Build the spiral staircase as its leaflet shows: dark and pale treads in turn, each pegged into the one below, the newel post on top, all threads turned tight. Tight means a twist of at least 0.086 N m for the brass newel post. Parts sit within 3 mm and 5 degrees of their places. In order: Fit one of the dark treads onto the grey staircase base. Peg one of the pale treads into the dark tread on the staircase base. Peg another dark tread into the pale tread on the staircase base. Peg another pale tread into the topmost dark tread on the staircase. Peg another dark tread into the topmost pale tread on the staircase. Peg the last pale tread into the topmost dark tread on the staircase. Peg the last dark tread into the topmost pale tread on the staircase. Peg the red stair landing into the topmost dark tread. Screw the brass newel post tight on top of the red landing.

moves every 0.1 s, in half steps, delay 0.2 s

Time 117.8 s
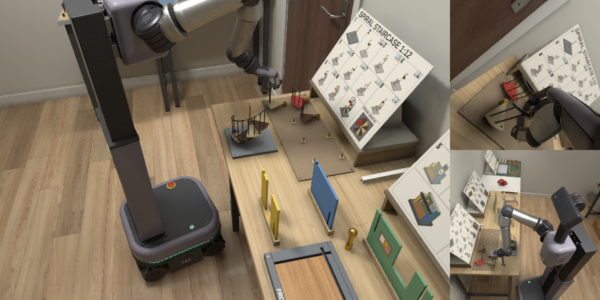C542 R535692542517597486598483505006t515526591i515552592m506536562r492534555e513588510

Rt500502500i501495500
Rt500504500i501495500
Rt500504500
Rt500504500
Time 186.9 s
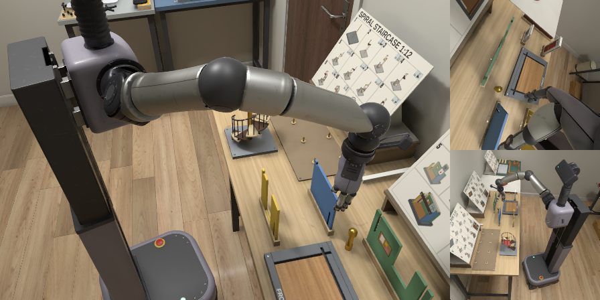C542 R566662391511584553465553423081t513489603i520589604m505590605r491533556e498585383

hold
hold
hold
R499504502t500506501i500498501m500497500
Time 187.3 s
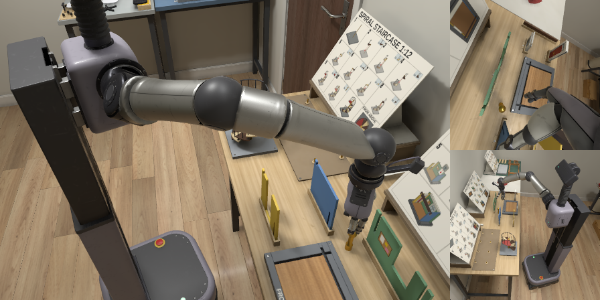C542 R570665381522581554466558426081t513489603i520589604m505590605r491533556e496589378

R499512502t500515501i500489501m500489500
R501522504t500515501i500488501m500488500
R503532505t500512500i500489500m500488500
R503542505t500505500i500490500m500488500
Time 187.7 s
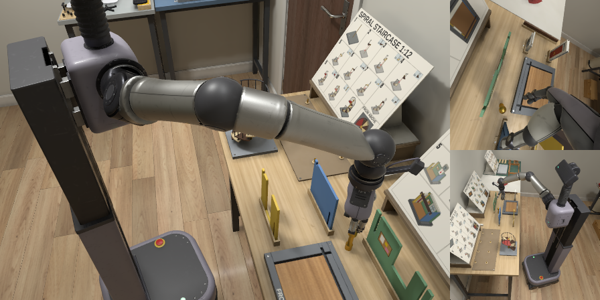C542 R570666381522581554466558426070t513500605i520581606m505583605r491533556e497589379

R504546507t500504500i500501500m500499500
R504548507t500509500i500498500m500498500r500501499
R504548507t500504500i500498500m500496500r500501500
R504548507i500497500m500495500
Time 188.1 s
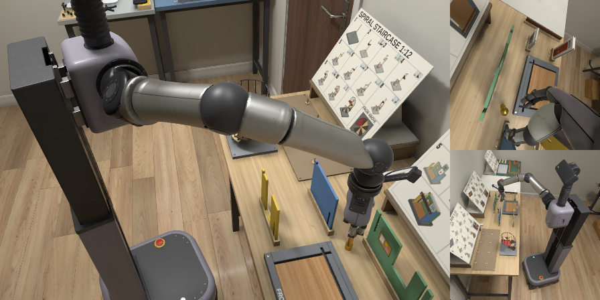C542 R571672382522581554466558426052t513507605i520572606m505572605r491533556e499592380

R504548507i500497500m500496500
R504548507i500501500m500499500
R504544507t500505500i500499500m500498500r500500499
R503536505t499499500i500497500m500499500r500499500
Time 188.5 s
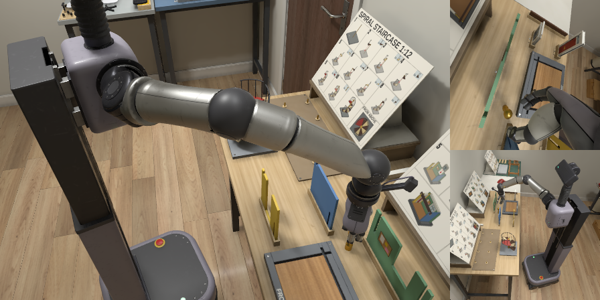C542 R572680383522581554466558426045t513512605i520571606m505569605r491534556e501597381

R501526504t500503500i500499500m500498500
R499514502t500497500i500498500m500501500
Rt500498500m500501500
hold
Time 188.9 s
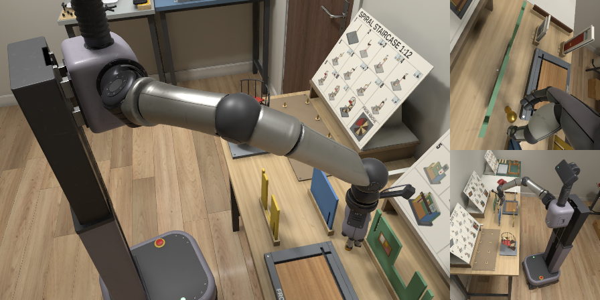C542 R573687384522581554466558426042t513514605i520569606m505567605r491534556e504601383

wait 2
R498508506
R499518510
R500530515
R499536516
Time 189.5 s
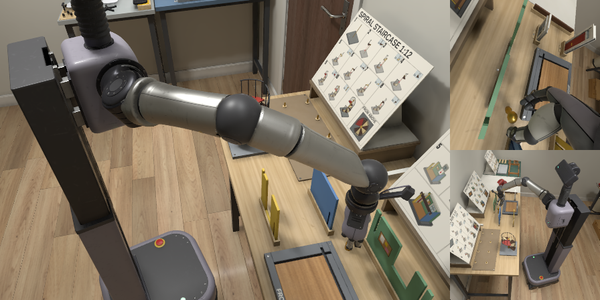C542 R573687384522581554466558426044t513511605i520568606m505568605r491533556e504601383

R499536516
R498532514
R499522510
hold
